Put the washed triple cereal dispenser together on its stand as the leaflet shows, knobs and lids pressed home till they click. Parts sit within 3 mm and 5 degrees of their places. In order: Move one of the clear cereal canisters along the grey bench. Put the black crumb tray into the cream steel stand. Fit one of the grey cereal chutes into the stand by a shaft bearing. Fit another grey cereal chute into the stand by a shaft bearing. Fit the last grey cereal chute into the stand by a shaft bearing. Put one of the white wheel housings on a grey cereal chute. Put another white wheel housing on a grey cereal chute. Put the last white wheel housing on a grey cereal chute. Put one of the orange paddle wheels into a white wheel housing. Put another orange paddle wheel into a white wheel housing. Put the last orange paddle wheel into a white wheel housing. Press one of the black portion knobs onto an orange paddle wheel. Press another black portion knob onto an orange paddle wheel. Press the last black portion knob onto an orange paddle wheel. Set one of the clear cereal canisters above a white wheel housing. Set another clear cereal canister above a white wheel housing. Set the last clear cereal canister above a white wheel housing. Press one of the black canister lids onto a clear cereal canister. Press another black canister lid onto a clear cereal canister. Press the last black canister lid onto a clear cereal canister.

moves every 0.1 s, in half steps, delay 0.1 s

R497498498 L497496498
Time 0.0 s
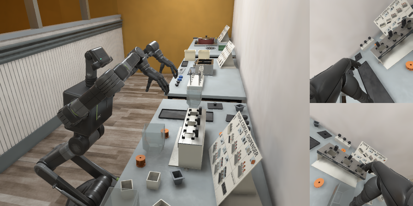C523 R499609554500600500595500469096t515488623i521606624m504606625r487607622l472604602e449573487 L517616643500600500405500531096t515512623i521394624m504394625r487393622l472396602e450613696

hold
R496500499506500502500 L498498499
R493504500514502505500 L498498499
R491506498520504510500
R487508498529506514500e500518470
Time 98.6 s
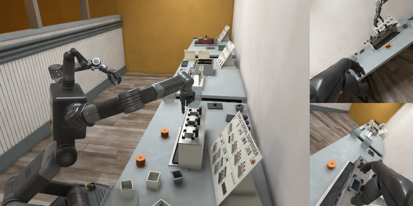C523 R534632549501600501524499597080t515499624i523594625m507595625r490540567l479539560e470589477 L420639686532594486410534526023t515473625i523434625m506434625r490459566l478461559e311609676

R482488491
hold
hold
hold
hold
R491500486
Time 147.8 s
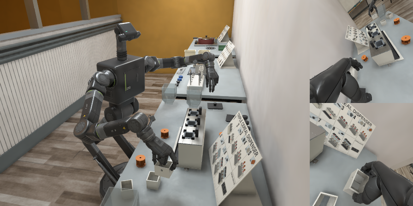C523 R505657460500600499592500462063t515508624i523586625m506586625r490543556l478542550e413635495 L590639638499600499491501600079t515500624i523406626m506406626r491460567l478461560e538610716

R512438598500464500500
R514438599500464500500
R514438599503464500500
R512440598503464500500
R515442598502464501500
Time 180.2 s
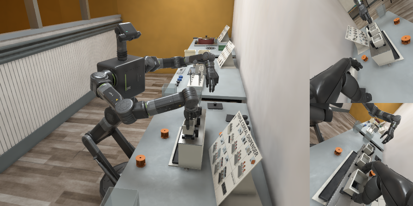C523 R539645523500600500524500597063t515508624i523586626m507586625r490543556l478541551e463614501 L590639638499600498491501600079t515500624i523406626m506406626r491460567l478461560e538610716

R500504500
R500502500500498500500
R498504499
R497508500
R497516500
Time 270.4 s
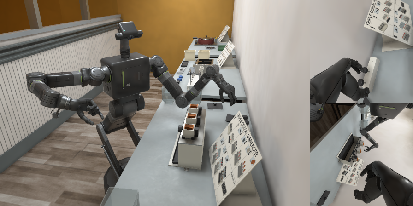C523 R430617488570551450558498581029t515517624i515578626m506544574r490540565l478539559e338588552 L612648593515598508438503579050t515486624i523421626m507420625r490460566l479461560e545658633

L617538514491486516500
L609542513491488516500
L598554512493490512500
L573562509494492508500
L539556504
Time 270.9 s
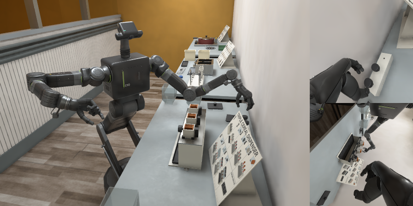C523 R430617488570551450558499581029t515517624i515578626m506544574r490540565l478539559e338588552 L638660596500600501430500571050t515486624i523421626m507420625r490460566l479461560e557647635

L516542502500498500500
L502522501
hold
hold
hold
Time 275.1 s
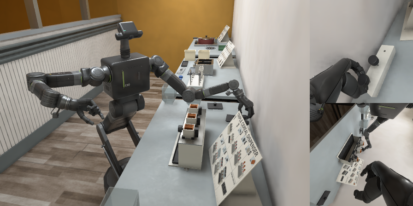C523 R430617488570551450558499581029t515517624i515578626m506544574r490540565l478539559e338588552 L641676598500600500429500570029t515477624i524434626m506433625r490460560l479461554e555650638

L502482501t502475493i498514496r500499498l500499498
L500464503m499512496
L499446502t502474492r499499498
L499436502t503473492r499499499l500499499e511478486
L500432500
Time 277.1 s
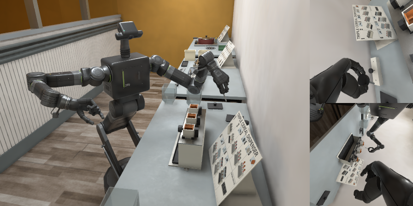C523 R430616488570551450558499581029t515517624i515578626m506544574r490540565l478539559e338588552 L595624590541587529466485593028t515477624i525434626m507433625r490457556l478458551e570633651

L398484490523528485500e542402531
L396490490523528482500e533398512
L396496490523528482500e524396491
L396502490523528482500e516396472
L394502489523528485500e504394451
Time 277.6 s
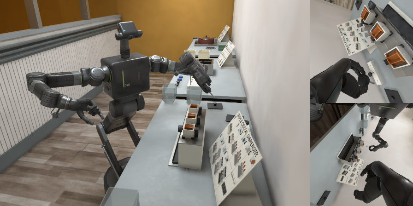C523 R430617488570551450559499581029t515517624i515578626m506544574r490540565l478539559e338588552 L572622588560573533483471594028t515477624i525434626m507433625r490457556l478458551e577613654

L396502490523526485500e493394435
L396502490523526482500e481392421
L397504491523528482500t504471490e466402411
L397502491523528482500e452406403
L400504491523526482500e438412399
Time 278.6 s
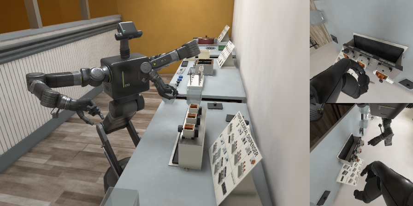C523 R430617488570551450558499581029t515517624i515578626m506544574r490540565l478539559e338589552 L522624581592534518509434575028t516476624i525434626m507433625r490457556l478458551e553565612

L440536483523526482500
L450544480523528482500e434538434
L459552478524528481500e452572437
L469558475523528482500e468590446
L477564473523528482500e472594457
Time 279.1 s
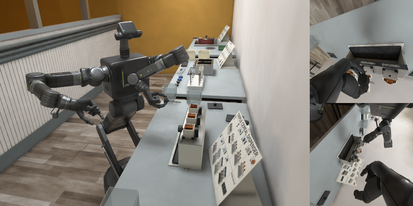C523 R430617488570551450558498581029t515517624i515578626m506544574r490540565l478539559e338588552 L509634575599515501512418556028t516476624i525434626m507433625r490457556l478458551e534570594

L483570475523528482500e470586466
L493570472521528481500e473572475
L513566469520526483500e496564489
L533550469518520486500e518552503
L543530479510512493500e541542515
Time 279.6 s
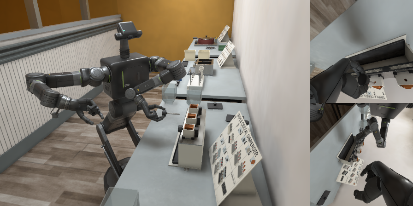C523 R429617488570551450558499581029t515517624i515578626m506544574r490540565l478539559e338588552 L508652565598500478508407535028t516476624i525434626m507433625r490457556l478458551e531593587

L538510488i496517494e537528517
L522500497
hold
hold
hold
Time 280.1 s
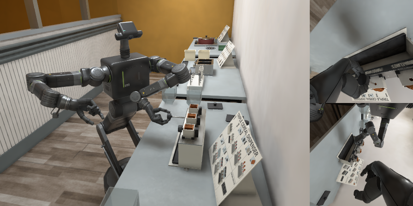C523 R430617488570551450558499581029t515517624i515578626m506544574r490540565l478539559e338588552 L513654564597500476508406533028t516477624i523433626m506433625r490457556l478458551e536596590

hold
L502498501
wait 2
L503498502
L505500504e503510502
L508500503501498498500
L508500503t502471490
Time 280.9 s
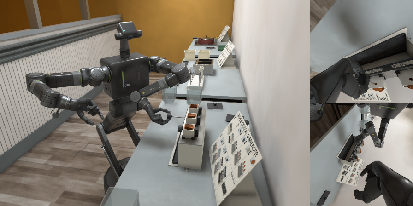C523 R430617488570551450558498581029t515517624i515578626m506544574r490540565l478539559e338588552 L514654564597500476508406533028t516477624i523433626m506433625r490457556l478458551e537596590

L514500501
L520500497
L529498494e514480508
L535498493e517474510
L538498493
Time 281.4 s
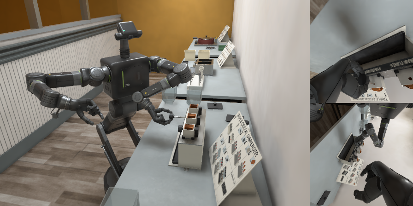C523 R430617488570551450558498581029t515517624i515578626m506544574r490540565l478539559e338588552 L518654563597499477507406533028t516477624i523433626m506433625r490457556l478458551e539595591

L538498493
L538498493
L539498491
L538498493
L536498492
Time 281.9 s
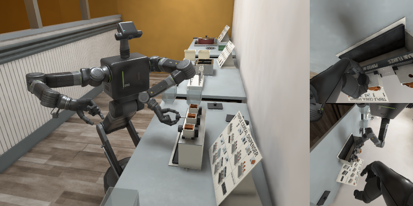C523 R430617488570551450558499581029t515517624i515578626m506544574r490540565l478539559e338588552 L528654560597499477507406533028t516477624i523433626m506433625r490457556l478458551e546591596

L532498494t501471491
L525498496
L516498499
hold
hold
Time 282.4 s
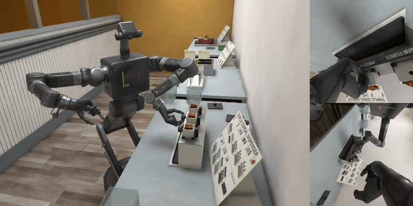C523 R430617488570551450558499581029t515517624i515578626m506544574r490540565l478539559e338589552 L534654559597499477507406533028t514477624i523434626m506433625r490457556l478458551e549590599

hold
hold
L506498499t503471490i498516495
L511498498
L520498497
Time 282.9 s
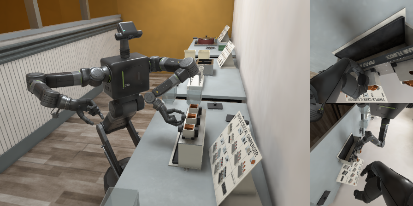C523 R430617488570551450558498581029t515517624i515578626m506544574r490540565l478539559e338589552 L534654559597500477507406533028t514477624i523434626m506433625r490457556l478458551e549590599

L528498496
L532498494
L535498493
hold
hold
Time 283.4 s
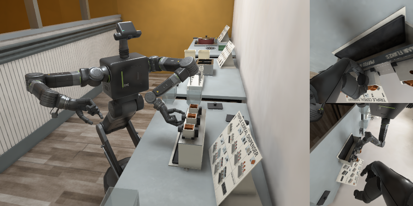C523 R429616488571550450559499581029t515517624i515578626m506544574r490540565l478539559e338588552 L535654559597500476508406533028t514477624i523434625m506433625r490457556l478458551e551590600

L526498495
L520498497
L510498500
L499498502
L493496502
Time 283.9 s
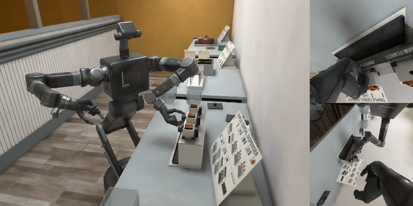C523 R430616488570550450558499581029t515517624i515578626m506544574r490540565l478539559e338589552 L535654559597500477508406533028t514477624i523434625m506433625r490457556l478458551e550590600

L490496503
L490496503
hold
Lt503472491m499514494
L492498504
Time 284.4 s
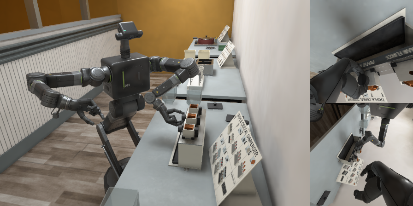C523 R430617488570551450558498581029t515517624i515578626m506544574r490540565l478539559e338588552 L534654559597499477507406533028t514477624i523434626m506433625r490457556l478458551e549590599

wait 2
Lt502478494i499512496m500511496
Lt501493499i500504499m500504499
Lt500501500i500499500m500499500
Lt500501500i499499500m500499500
Lt500502500i499498500m500498500
Lt500502500i499498500m500498500
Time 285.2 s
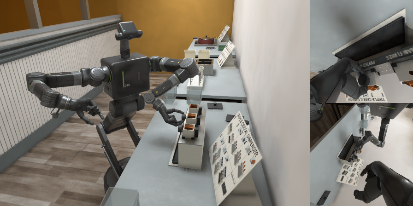C523 R429617488570551450559498581029t515517624i515578626m506544574r490540565l478539559e338588552 L533654559597499477507406533032t514479624i523431626m506431626r490457556l478458551e549590599

Lt500505500i500494500m500495500r500501501l500501501
Lt500507500i500489499m500491499r500500503l500500503
Lt500505500i501492499r500501504l500501504
Lr500502507l501503504
Lt501500500l501502505
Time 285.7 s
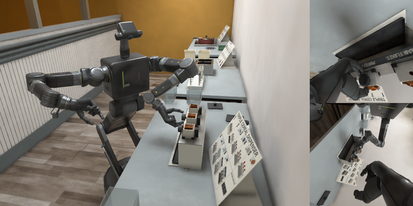C523 R430617488570551450558499581029t515517624i515578626m506544574r490540565l478539559e338589552 L533654559597499477507406533048t514485624i523422625m506423625r490458559l478459554e549590599

Lr500501504
Lr500500502
Lr500500502l500500502
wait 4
Li500500501
hold
hold
L485498507t500501500i500498500
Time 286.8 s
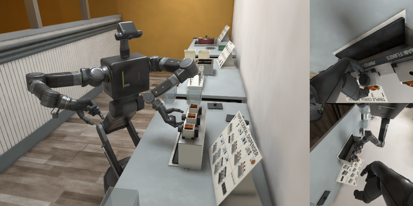C523 R430617488570551450558498581029t515517624i515578626m506544574r490540565l478539559e338589552 L533654559597499477507406533048t515485624i524422626m506421625r490460566l478461560e549590599

L467498511499498502500
L445488521494494505500
L435476527488486509500e457494471
L453466530482480514500i500501499e463462480
L478458526478474516500e479438495
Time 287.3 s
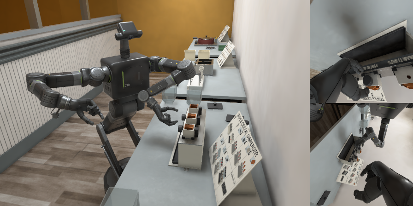C523 R430617488570551450558499581029t515517624i515578626m506544574r490540565l478539559e338588552 L523652563598502481509407537050t515486624i524420626m506421625r490460566l478461560e544592595

L499454524476472519500e493428510
Re499502502 L509456522476472519500e499424519
L519458519476472519500e511432528
L525462516476472519500e528454536
L535468516477472521500e542474544
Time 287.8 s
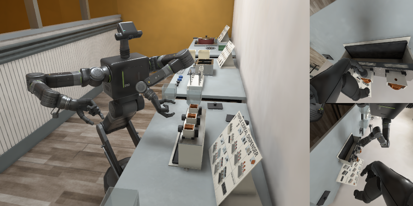C523 R430616488570551450558499581029t515517624i515578626m506544574r490540565l478539559e338589552 L522642569599516502512419557050t515486624i524421625m506421625r490460566l478461560e542574597

L545472513477472521500e552484551
L556476509476472519500e545468558
L561480508477472518500e544466562
L568484508477472518500e549480568
L575486506476472519500
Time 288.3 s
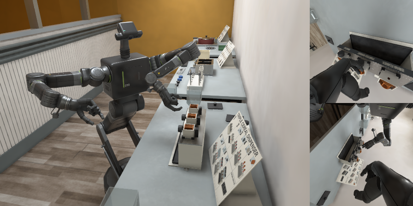C523 R430616488570551450558498581029t515517624i515578626m506544574r490540565l478539559e338589552 L535636573590537522507436577050t515486624i524421625m506421625r490460566l478461560e557566615

L584490504476474519500
L589492504476474519500
L591494505477474518500
L592496503477474518500e545534580
L590496502477474518500
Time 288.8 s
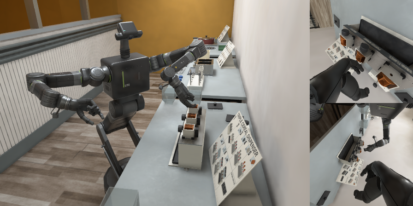C523 R430616488570551450558498581029t515517624i515578626m506544574r490540565l478539559e338589552 L554635574577555532498452588050t515486624i524421625m506421625r490460566l478461560e568570633

L592496503476472519500
L594496504476472519500
L592496506476474519500
L592498506476474519500
L591502505477474518500
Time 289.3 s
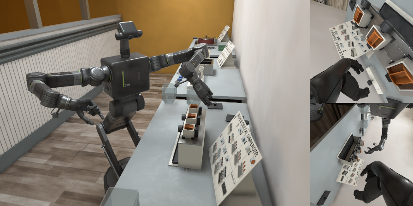C523 R430617488570551450558498581029t515517624i515578626m506544574r490540565l478539559e338589552 L576635575558574535482470594050t515486624i524421625m506421625r490460566l478461560e576578652

L591508505477474518500e506518542
L591510505476472519500
L591516508476472519500
L590522509476472519500
L588526508475474517500
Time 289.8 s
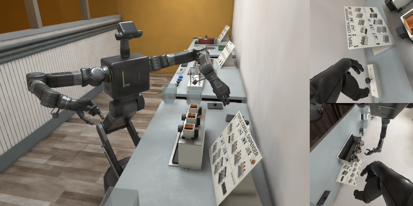C523 R430617488570551450558498581029t515517624i515578626m506544574r490540565l478539559e338589552 L599638576536589529463484592050t515486624i524421625m506421625r490460566l478461560e577584662

L587532507475474517500
L586540508477474518500
L586544508476472519500e503524500
L586548508474472518500e501522498
L581552508475474517500
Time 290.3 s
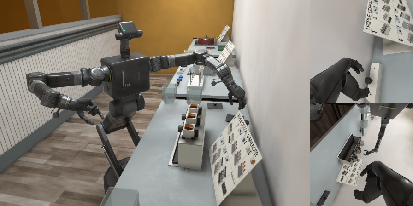C523 R430617488570551450558499581029t515517624i515578626m506544574r490540565l478539559e338589552 L620647577514598516443495582050t515486624i524421625m506421625r490460566l478461560e578590665

L573564509478476516500
L562574506482480514500
L539566504490488507500
L514548501496496502500
L500524500
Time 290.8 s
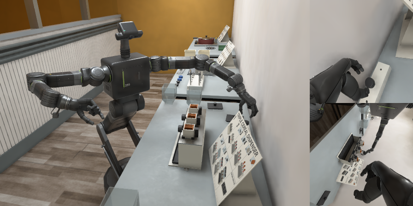C523 R430616488570551450558499581029t515517624i515578626m506544574r490540565l478539559e338589552 L637664579500600501429499571050t515486624i524421625m506421625r490460566l478461560e579599660

L497508500498500499500
hold
L499498502
hold
hold
hold
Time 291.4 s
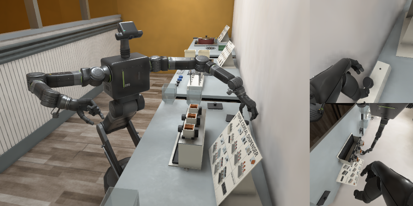C523 R430617488570551450558499581029t515517624i515578626m506544574r490540565l478539559e338589552 L637667578500600500429500570050t515486624i524421625m506421625r490460566l478461560e579601660

hold
L497498500
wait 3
L501506506
L501514508
L501528508
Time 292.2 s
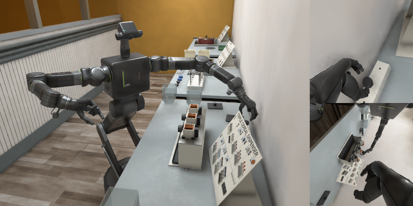C523 R430617488570551450558499581029t515517624i515578626m506544574r490540565l478539559e338589552 L636668579500600500429500570050t515486624i524421625m506421625r490460566l478461560e579601660

L501534506
L500534503
L500526500
L500514500
hold
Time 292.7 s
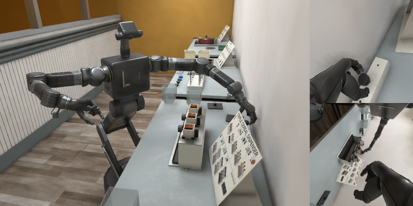C523 R430617488570551450558499581029t515517624i515578626m506544574r490540565l478539559e338589552 L637676579500600500429500570050t515486624i524421625m506421625r490460566l478461560e578604659

L499498502
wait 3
Lt500495500i500504500m501504500
hold
Lt500495500i500504500m500504500
Lt500496500i500504500m500504500
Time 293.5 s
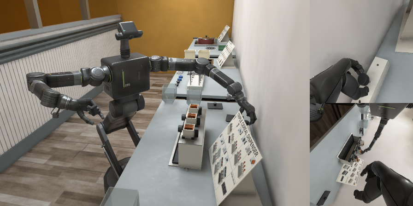C523 R430616488570551450558499581029t515517624i515578626m506544574r490540565l478539559e338589552 L637676580500600500429500570042t515482624i524424625m507425625r490460566l478461560e578604659

Lt500496500i500504500m500504500
Lm500504500
Lt500496500i500503500m500504500
Lt500496500i500503500m500504500
Lt500501500i500503500m500501500
Lt500499500i500499500
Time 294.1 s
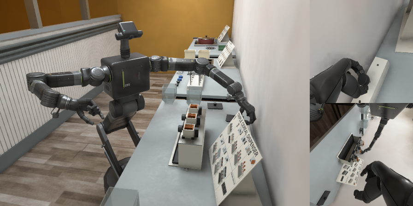C523 R430616488570551450558499581029t515517624i515578626m506544574r490540565l478539559e338589552 L637676580500600500429500570032t515477624i524430625m506430625r490460566l478461560e578604659

Lt501488498i500503500m500504499r500500499l501500499
Lt502477494i499508498m499509497r500500497l501500497
Lt502472490i498513496m499513495
Lt502474491i498514496m499514495r500500497l501500497
Lt502474491i498515496m500515494r500500497l501500497
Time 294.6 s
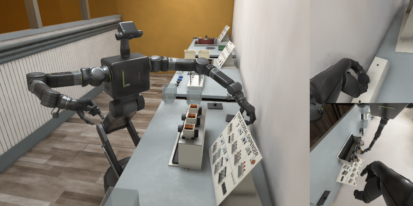C523 R430617488570551450558499581029t515517624i515578626m506544574r490540565l478539559e338589552 L637676580500600500429500570029t516474624i524430625m506430625r490460564l479461558e578604659

Lm500515495r500500497
Lr500500497l500500498
Lr500500497l500500498
hold
L500496500r500499498l500499498
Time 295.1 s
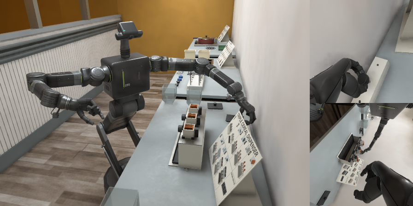C523 R430616488570551450558499581029t515517624i515578626m506544574r490540565l478539559e338589552 L637676580500600500429500570028t516474624i523431625m505431625r490460559l479461554e578604659

L500482500e500488503
L500466500e501480506
L499448502t501474491r499499499l500499499e502474511
L499438502
L500432503
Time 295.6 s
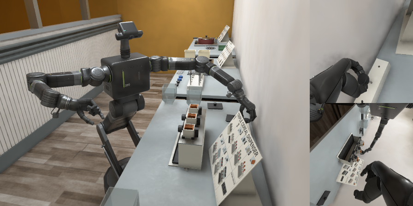C523 R430616488570551450558499581029t515517624i515578626m506544574r490540565l478539559e338589552 L637670579500600500429500570028t515474624i523431625m505431625r490459557l479460552e579601660

L500430503r500499499l500499499
L496434505
L493432510
L487422521
L480410530
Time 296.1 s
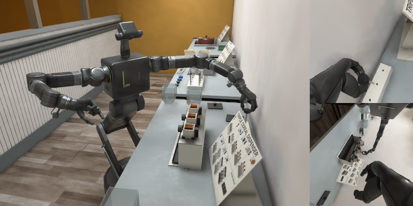C523 R430616488570551450558499581029t515517624i515578626m506544574r490540565l478539559e338589552 L636654580500600500429500570028t515474624i523431625m505431625r490458556l478458551e579595664

L474400538e494468548
L469396542e493466550
L469398542e490470544
L473406540
L480426530
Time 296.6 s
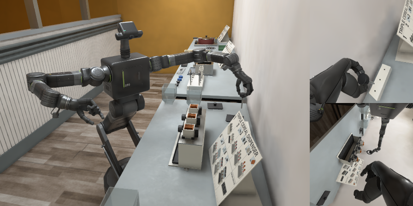C523 R430616488570551450558499581029t515517624i515578626m506544574r490540565l478539559e338589552 L630629589501600500429501570028t515474624i523431625m505431625r490458556l478458551e577588676

L486452519
L494476508
hold
hold
hold
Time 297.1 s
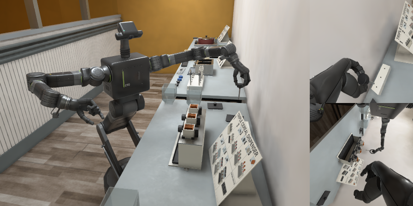C523 R430616488570551450558499581029t515517624i515578626m506544574r490540565l478539559e338589552 L627618594500600500429500570028t515474624i523431625m505431625r490458556l478458551e576586680

L499500502
hold
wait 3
L500498500 B498498506
B494494517
B490490531
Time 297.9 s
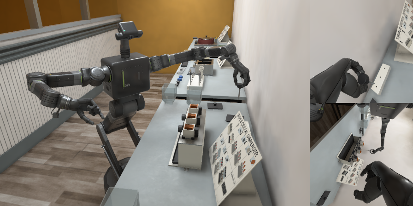C523 R431616488571551450558499581029t515517624i515578626m506544574r490540565l478539559e338589551 L627619595500600500429500570028t515474624i523431625m505431625r490458556l478458551e575586681

B486486542
B483482552
B480478561
B479476568
B477475573
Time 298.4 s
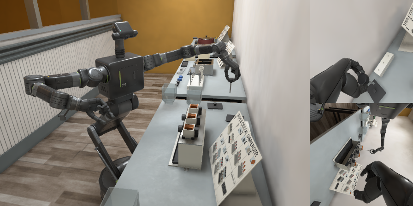C523 R444616489578551463544499590029t515517624i515578626m506544574r490540565l478539559e342588536 L620618626500600500418500557028t515474624i523431625m505431625r490458556l478458551e555586703

B476474576
B475472578
B476473576
B477474574
B479476568
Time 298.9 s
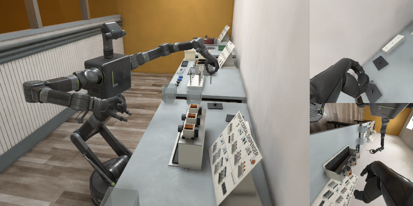C523 R466616494585551486517499599029t515517624i515578626m506544574r490540565l478539559e355589511 L596618676500600500405500532028t515474624i523431625m505431625r490458556l478458551e512586731

B481479561
B483482553
B487486542
B490490530
B494494518
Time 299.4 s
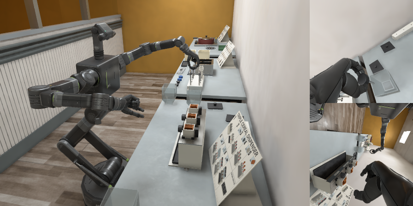C523 R481616502586550505495499600029t515517624i515578626m506544574r490540565l478539559e370589495 L569618707500600500401500511028t515474624i523431625m505431625r490458556l478458551e476586744

hold
hold
hold
hold
hold
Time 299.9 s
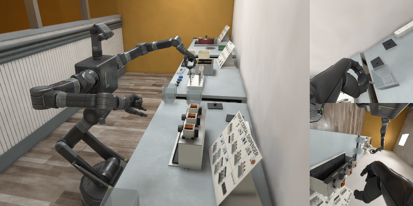C523 R483616504586551507492499600029t515517624i515578626m506544574r490540565l478539559e372589493 L565618712500600500400500508028t515474624i523431625m505431625r490458556l478458551e470586745

L493500490502504497500
L487504478508508493500
L480510460514516488500
L473514445517522483500
L467518436521526481500
